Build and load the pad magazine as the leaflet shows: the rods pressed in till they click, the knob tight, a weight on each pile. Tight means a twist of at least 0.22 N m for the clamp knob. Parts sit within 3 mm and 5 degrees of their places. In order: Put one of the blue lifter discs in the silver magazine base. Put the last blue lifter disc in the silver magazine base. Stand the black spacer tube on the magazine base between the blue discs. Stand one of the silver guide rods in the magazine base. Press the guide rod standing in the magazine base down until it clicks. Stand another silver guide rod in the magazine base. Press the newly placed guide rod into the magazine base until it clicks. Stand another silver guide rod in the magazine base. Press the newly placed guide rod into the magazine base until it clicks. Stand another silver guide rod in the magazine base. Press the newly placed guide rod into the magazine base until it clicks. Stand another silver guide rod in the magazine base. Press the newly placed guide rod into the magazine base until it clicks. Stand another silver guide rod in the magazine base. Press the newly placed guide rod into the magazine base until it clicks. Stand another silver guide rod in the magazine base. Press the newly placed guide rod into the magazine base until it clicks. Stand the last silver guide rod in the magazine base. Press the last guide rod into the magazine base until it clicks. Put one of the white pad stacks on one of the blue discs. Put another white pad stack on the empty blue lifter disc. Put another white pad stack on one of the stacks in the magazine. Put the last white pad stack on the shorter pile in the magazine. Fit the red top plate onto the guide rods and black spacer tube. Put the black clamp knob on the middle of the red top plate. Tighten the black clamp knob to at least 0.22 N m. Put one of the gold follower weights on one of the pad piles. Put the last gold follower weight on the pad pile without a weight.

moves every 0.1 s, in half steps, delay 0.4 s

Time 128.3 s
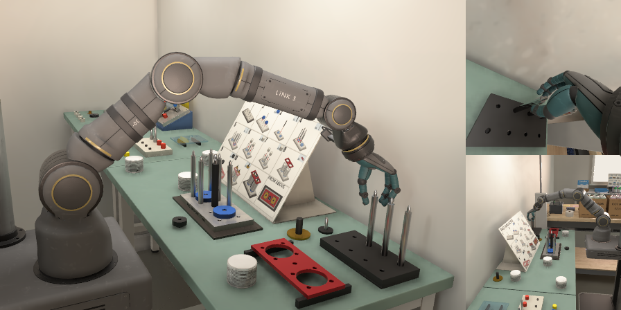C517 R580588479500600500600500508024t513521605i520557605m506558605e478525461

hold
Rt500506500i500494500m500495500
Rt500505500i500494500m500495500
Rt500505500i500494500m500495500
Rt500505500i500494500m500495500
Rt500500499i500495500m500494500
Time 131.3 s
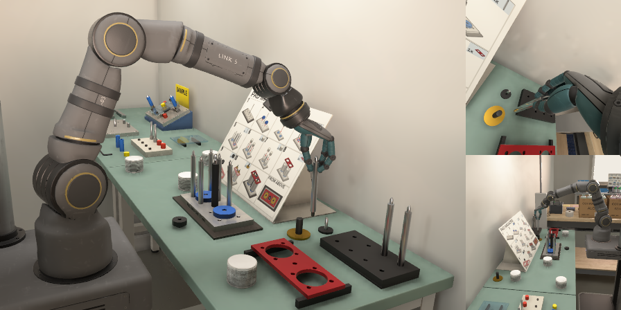C517 R547575494502600501600498508006t513530605i520548606m505548605e451509459

R384506554
R411520541t500507498m500497499
R444532526500500500500
R473530513
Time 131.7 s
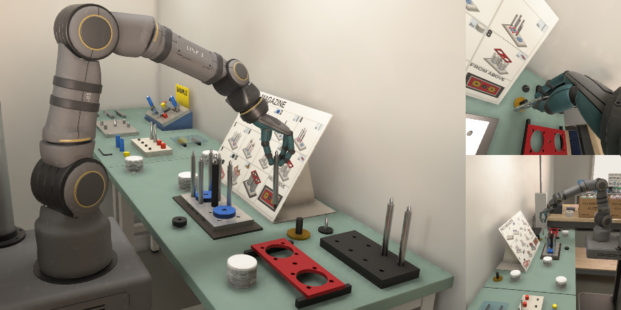C517 R527575504502600501600498508006t513530605i520548606m505548605e441506453

hold
hold
hold
R502500499
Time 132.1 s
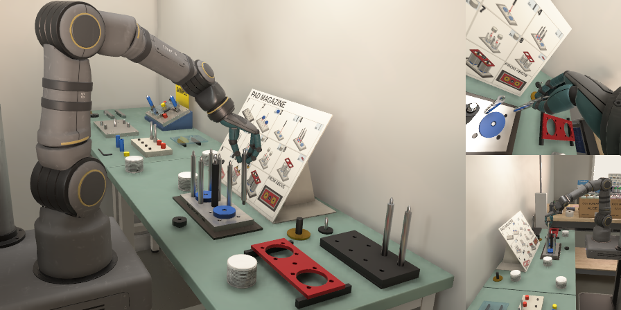C517 R510578512503600501600497508006t513530605i520548606m505549605e437505449

hold
hold
hold
R504500498
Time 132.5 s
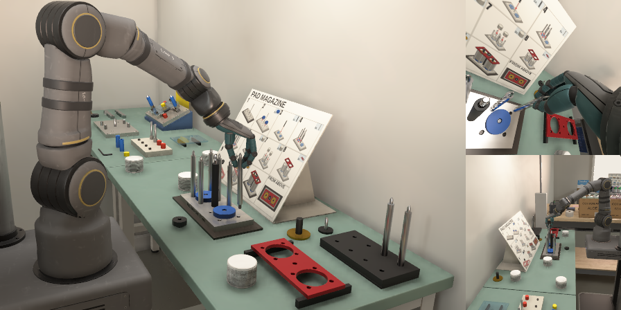C517 R509580512503600501600497508006t513530605i520548606m505549606e437505449

hold
hold
hold
R502504499499500503500
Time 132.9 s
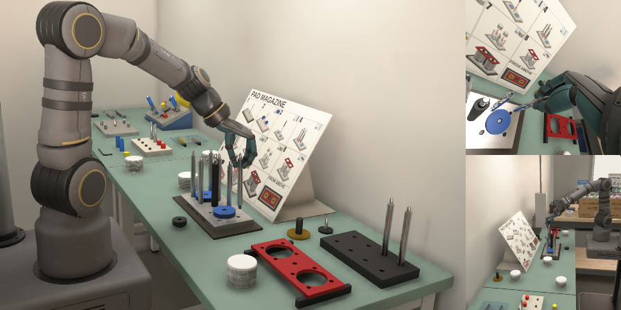C517 R509580512503600501600497508006t513530605i520548606m505549606e437505450

R502510499498500505500
R502514499
R502516499
R502516499
